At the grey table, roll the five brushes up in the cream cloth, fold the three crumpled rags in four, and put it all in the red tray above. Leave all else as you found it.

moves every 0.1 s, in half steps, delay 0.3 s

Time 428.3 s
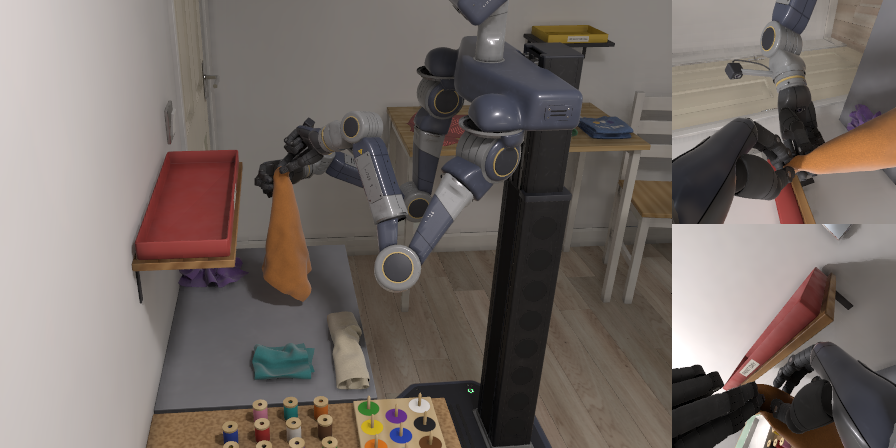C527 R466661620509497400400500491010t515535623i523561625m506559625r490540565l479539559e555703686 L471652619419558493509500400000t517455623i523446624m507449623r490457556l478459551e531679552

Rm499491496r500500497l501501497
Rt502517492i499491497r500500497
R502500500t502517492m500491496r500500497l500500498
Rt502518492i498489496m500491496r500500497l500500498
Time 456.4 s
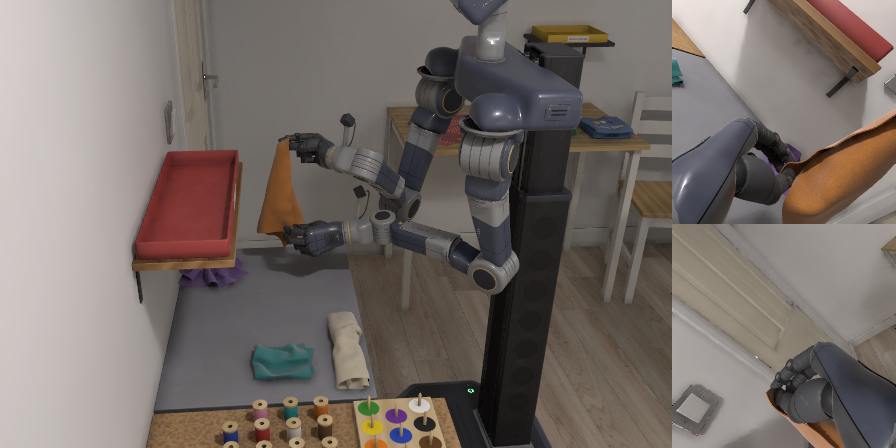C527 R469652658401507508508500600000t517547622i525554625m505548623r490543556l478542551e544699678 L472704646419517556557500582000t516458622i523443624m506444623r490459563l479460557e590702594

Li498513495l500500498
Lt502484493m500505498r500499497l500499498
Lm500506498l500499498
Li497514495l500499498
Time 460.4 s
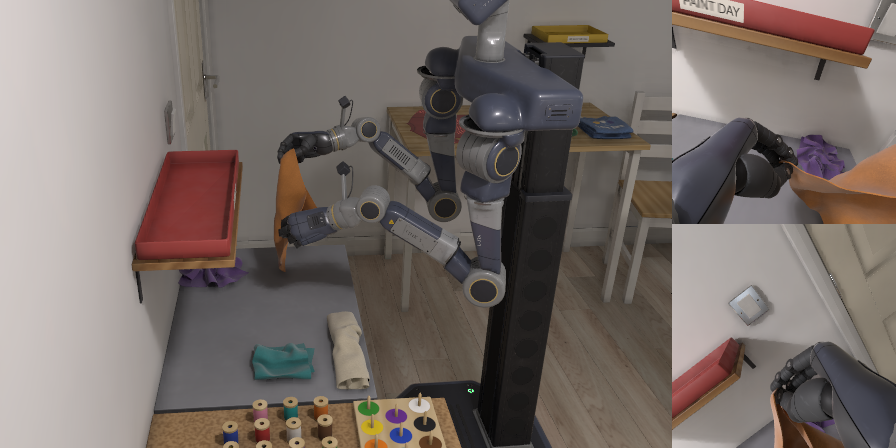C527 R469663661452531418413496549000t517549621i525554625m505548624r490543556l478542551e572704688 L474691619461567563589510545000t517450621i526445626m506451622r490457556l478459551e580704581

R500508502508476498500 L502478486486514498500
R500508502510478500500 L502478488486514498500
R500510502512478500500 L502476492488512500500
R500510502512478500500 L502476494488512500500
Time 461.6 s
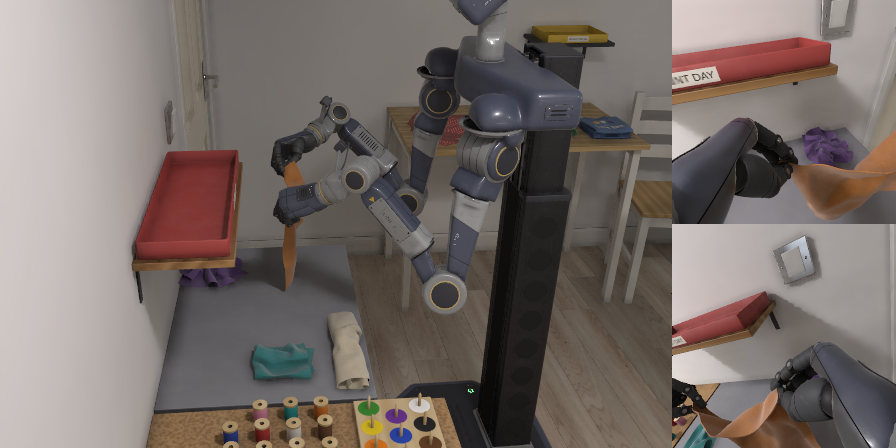C527 R469671662495551414400491501000t517550621i525554625m505549624r490543556l478542551e552702691 L474678611479584550598516514000t517450621i526445626m506451622r490457556l478459551e557699566

R500508500510480500500 L502478496488512502500
R500506500510484502500 L502482496490510500500i497516493
R500506500506490502500 L502486496492506500500
R502504500504494500500 L502490498496504500500
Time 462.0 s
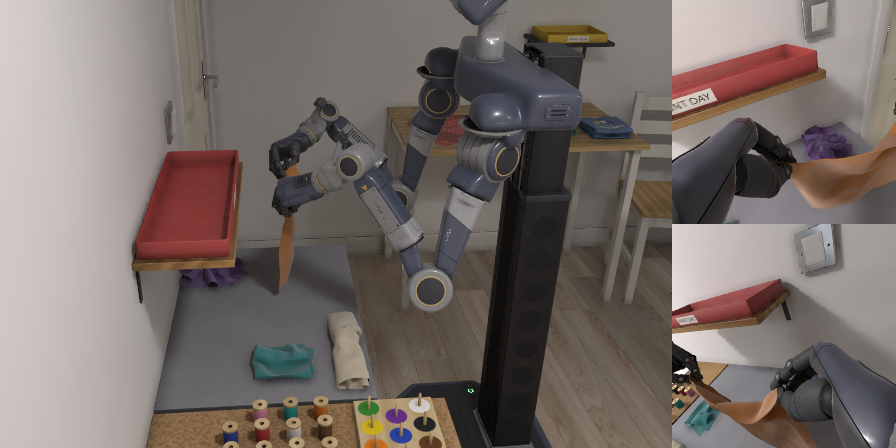C527 R469674662510558419402491482000t517550621i525554626m505548624r490543556l478542551e544700694 L474673610484589542598517501000t516450621i524445626m506452622r490457556l478459551e547693560

R502500500502496500500
hold
hold
B500498500
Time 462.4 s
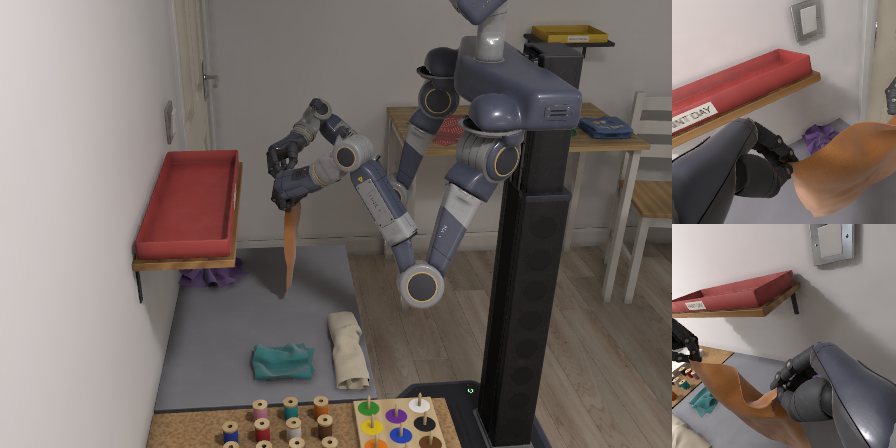C527 R469675662515561423404492474000t517550621i525554626m505548624r490543556l478542551e541699695 L474670609486591538598517495000t517450621i527445626m506452622r490457556l478459551e544690558

B500488500
B500473499
B500460498
B500454498
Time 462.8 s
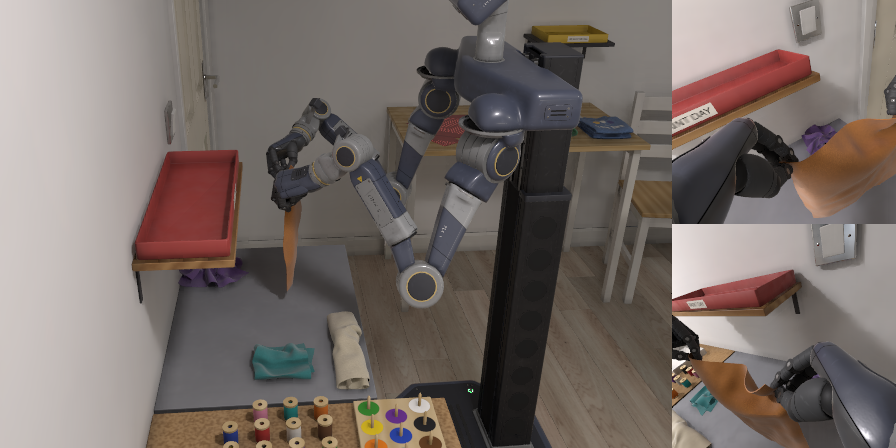C527 R469675662516561423404492474000t517550621i525555626m505549624r490543556l478542551e541699696 L474670609486591539598517495000t517450621i527445626m506452622r490457556l478459551e544691560

B499456499
B499466499
B500483499
hold
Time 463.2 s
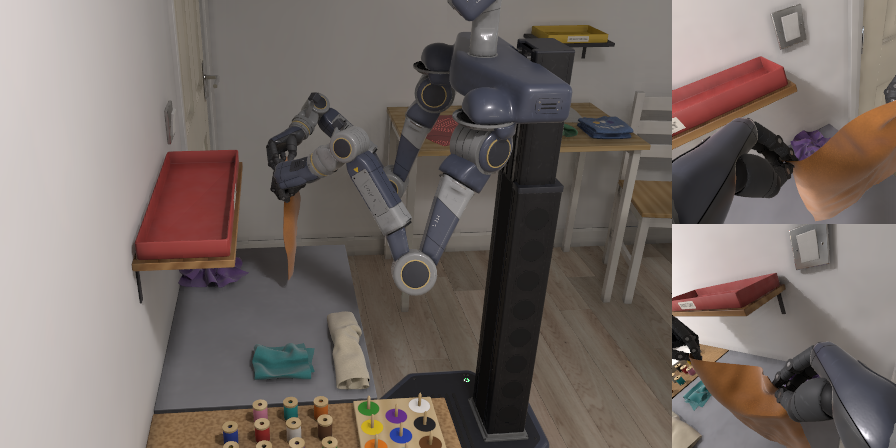C527 R467675678515561422404492474000t517550621i525555626m505549624r490543556l478542551e540699710 L473670626486591538598517495000t517450621i527445626m506452622r490457556l478459551e542690574

hold
hold
hold
hold
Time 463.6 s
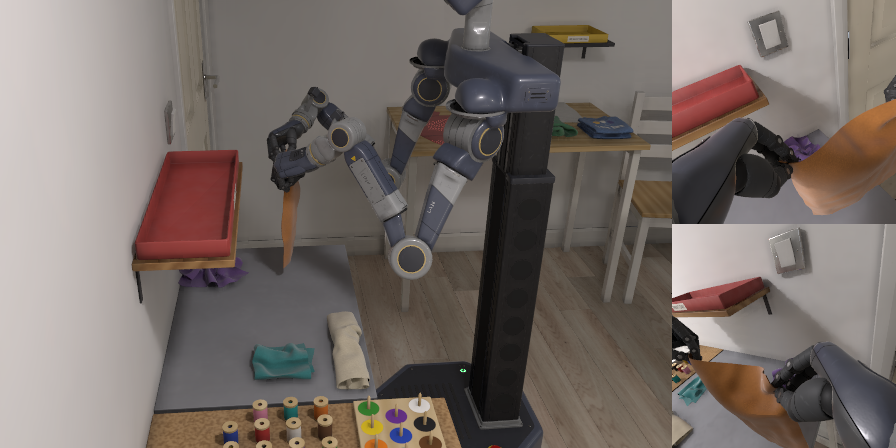C527 R467675688515561422404492474000t517550621i525555626m505549624r490543556l478542551e539699719 L472670635486591538598517495000t517450621i527445626m506452622r490457556l478459551e542691583

hold
hold
hold
hold
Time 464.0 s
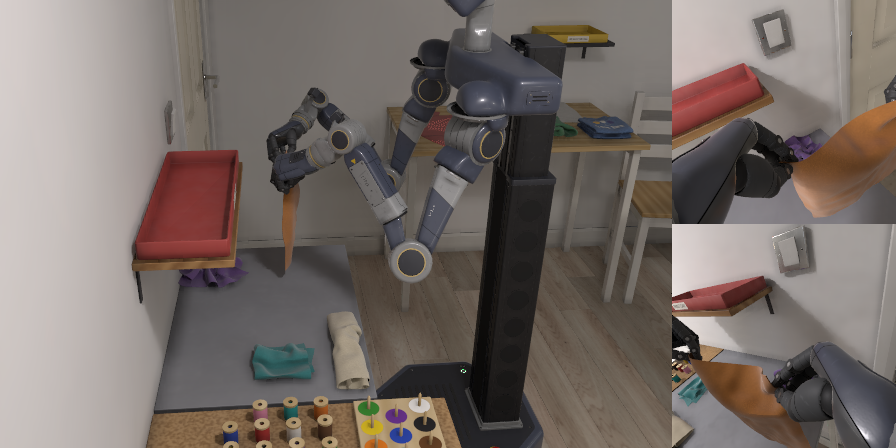C527 R467675688515561422404492475000t517550621i525555626m505549624r490543556l478542551e539699719 L472670635486591538598517495000t517450621i527445626m506452622r490457556l478459551e541691583

hold
hold
hold
hold
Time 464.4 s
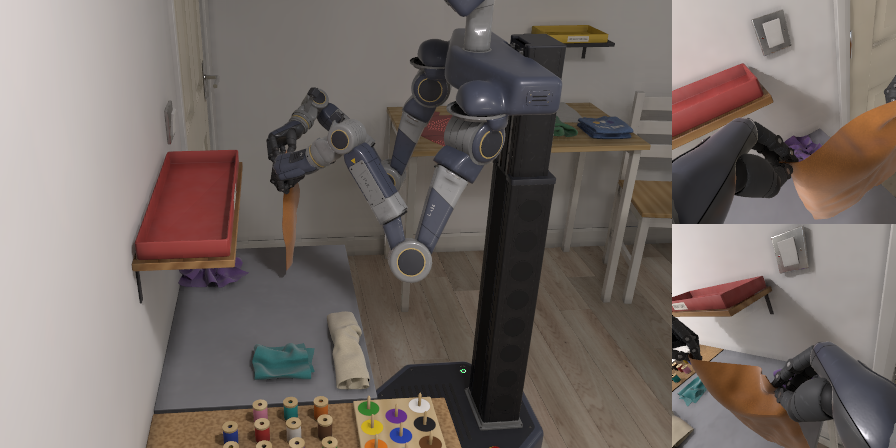C527 R467675687515561422404492475000t517550621i525555626m505549624r490543556l478542551e539699719 L472670634486591538598517495000t517450621i527445626m506452622r490457556l478459551e541691583

hold
hold
hold
hold
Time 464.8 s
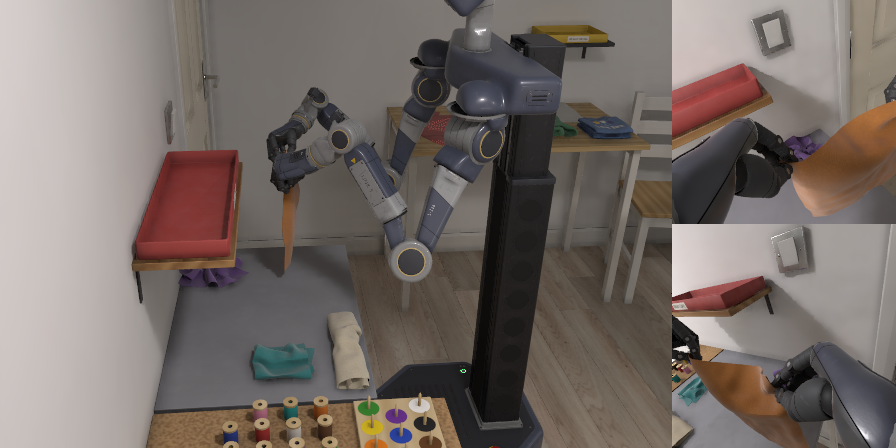C527 R467675687515561422404492475000t517550621i525555626m505549624r490543556l478542551e539699719 L472670635486591538598517495000t517450621i527445626m506452622r490457556l478459551e541691583

hold
hold
hold
hold
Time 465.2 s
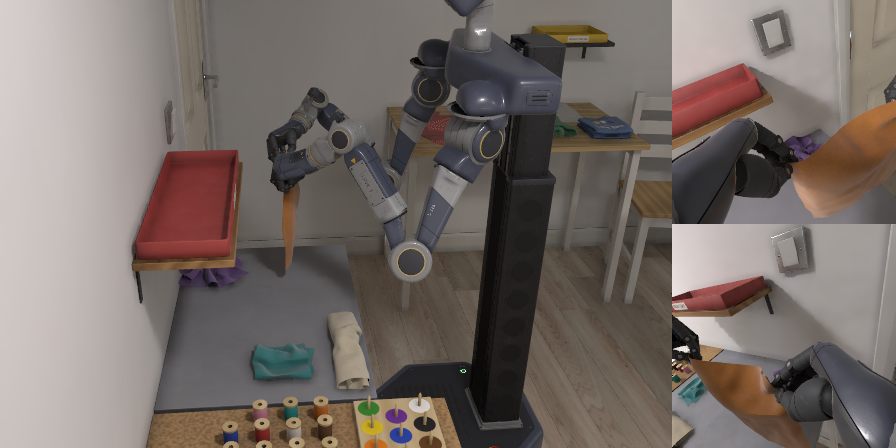C527 R467675687515561422404492475000t517550621i525555626m505549624r490543556l478542551e539699719 L472670634486591538598517495000t517450621i527445626m506452622r490457556l478459551e541691583

hold
hold
hold
hold
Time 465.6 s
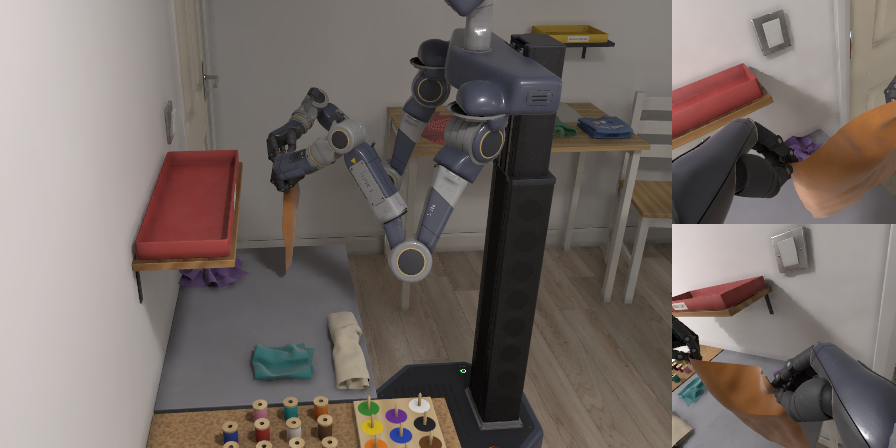C527 R467675687515561422404492475000t517550621i525555626m505549624r490543556l478542551e539699719 L472670634486591538598517495000t517450621i527445626m506452622r490457556l478459551e541691583

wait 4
R490502498502498506500 L492502498498500506500
R478506498502496512500 L480504496496498510500
R474508496502496514500 L474504494494498512500
R474508496502498514500 L474502494494498512500
R474508496502498514500 L476504492494498512500
R474508496504496514500 L478504494494498512500
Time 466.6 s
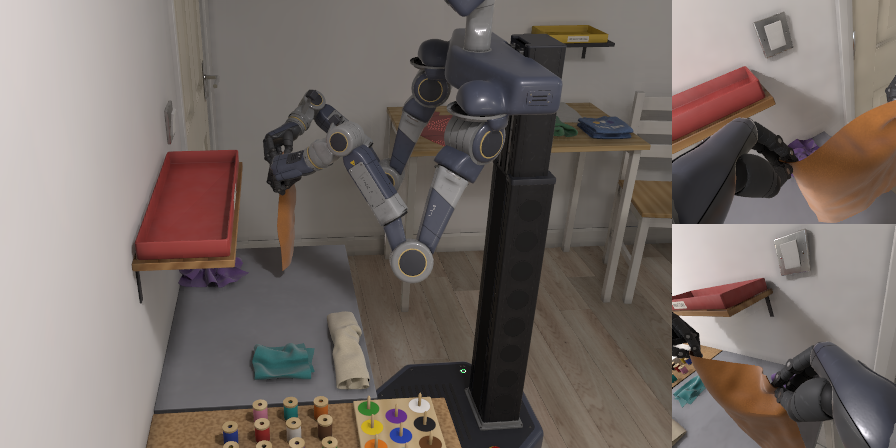C527 R463676687513563423405487473000t517550621i525554626m505549624r490543556l478542551e539698719 L469671634482591536598522495000t517450621i527445626m506452622r490457556l478459551e542691583

R474508496504496514500 L476504494494496512500
R474508496502498514500 L476506494496496512500
R480510496502498514500 L482508496496498510500
R486514498504496512500 L488510496496498508500
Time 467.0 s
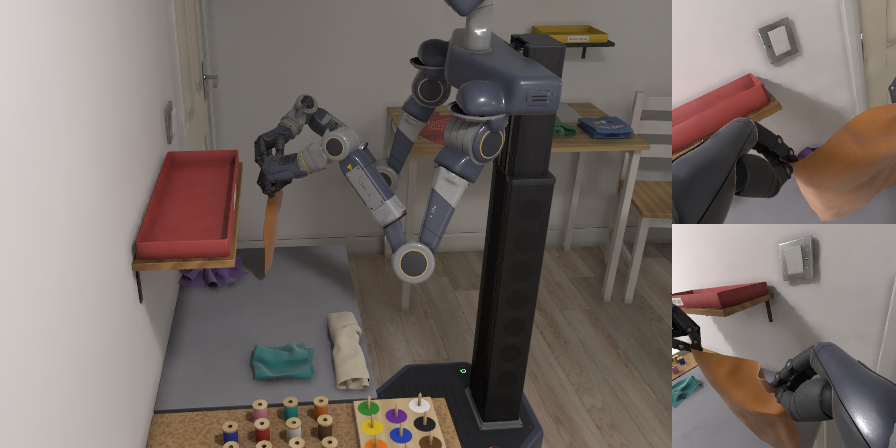C527 R457679686509566425407478470000t517550621i525554626m505549624r490543556l478542551e537698719 L462672632473591532595530495000t517450621i527445626m506452622r490457556l478459551e543692584

R496518498504494510500 L498518496496498506500
R504524500504494508500 L508524498498500506500
R514530500506494506500 L518528502
R520532500506494504500 L524530502
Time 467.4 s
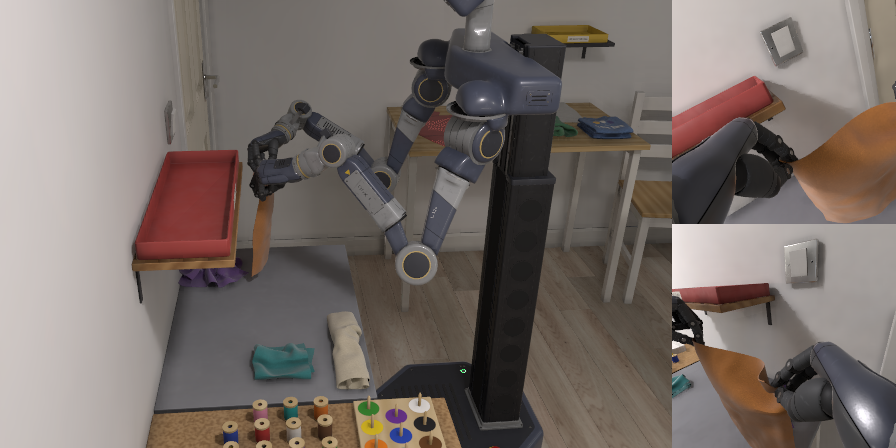C527 R452682685505568427411469466000t517550621i525554625m505549624r490543556l478542551e536697719 L458675631466590528593536496000t517450621i527445626m506452622r490457556l478459551e547694585

R522532502506494504500m500491494 L526532502
R520532502506494504500 L524532502
R522532500506494504500 L526532502498500500500
R526530500506494504500m503492496 L528532502
